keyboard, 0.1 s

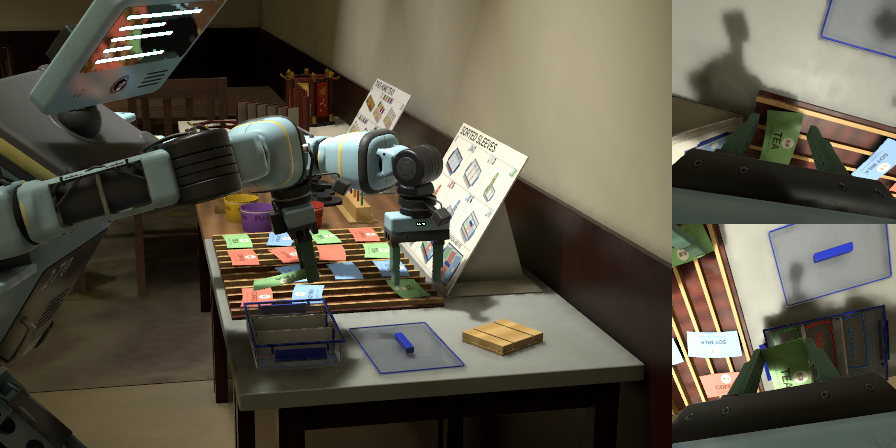R -47 516 1717, 20 98 1, 18 -2 -98, 56. L 145 572 1859, 0 100 0, -97 0 -23, 67. Base. Camera 625, 0 25 97, 100 0 0

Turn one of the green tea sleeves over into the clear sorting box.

R> f8 s1 q1 x2
